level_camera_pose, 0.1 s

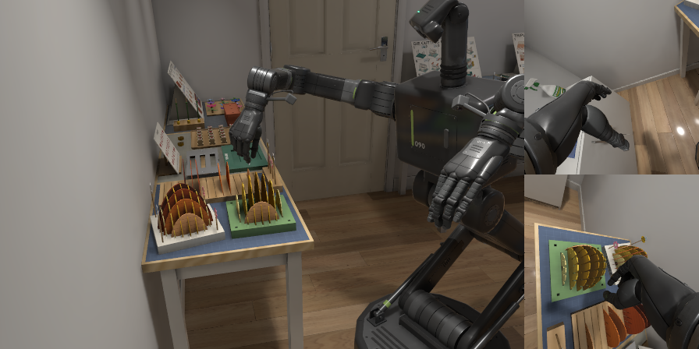R -58 455 1175, -2 97 24, -52 20 -83, 4, tips 15 33 124, 16 61 125, 6 43 74, -10 40 66, -21 39 59. L 340 399 710, 0 100 0, 87 0 49, 96, tips 15 12 123, 21 -106 124, 4 -106 125, -13 -107 122, -28 -104 102. Base. Camera 629, -2 40 92, 100 5 0
R485614544498597524448520417004t500500500i500500500m500500500r500500500l500500500 L585600427500600500587500549096t500500500i500500500m500500500r500500500l500500500 B500500500

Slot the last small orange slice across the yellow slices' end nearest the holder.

R485615551498598520435514425003m500500499l500501499
